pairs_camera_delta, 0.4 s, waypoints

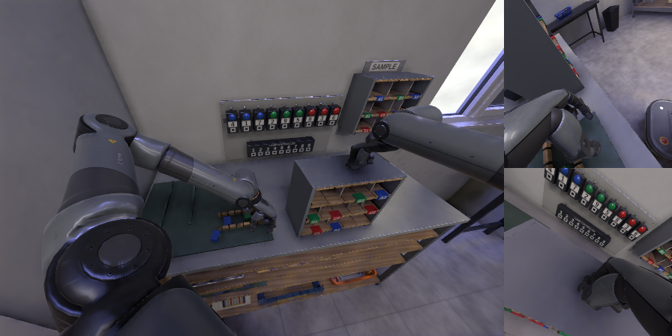R 356 13 580, -3 88 48, -6 -48 88, 0, tips 37 65 99, 25 44 63, 6 40 65, -13 37 59. L 35 231 644, -21 87 44, -96 -10 -27, 25, tips 17 -18 124, 26 -75 125, 6 -44 75, -13 -40 67. Base. Head 37 38. Camera 644, 0 -79 -61

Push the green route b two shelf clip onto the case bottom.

R: position x=+3 y=+21 z=+13 rotation rx=-2.5 ry=+0.4 rz=-1.3 thumb thumb_x=+0 thumb_y=-15 thumb_z=+15 index index_x=+0 index_y=+0 index_z=-1 middle middle_x=+0 middle_y=+0 middle_z=+0 ring ring_x=+0 ring_y=+0 ring_z=+1 | L: position x=-50 y=-57 z=+77 rotation rx=-6.4 ry=-4.5 rz=-18.0 grip=-1 thumb thumb_x=-1 thumb_y=+0 thumb_z=+0 index index_x=+0 index_y=+0 index_z=+0 middle middle_x=+0 middle_y=+1 middle_z=-1 ring ring_x=+0 ring_y=-1 ring_z=+1 | base forward=+0 left=+0 turn_left=+0.0
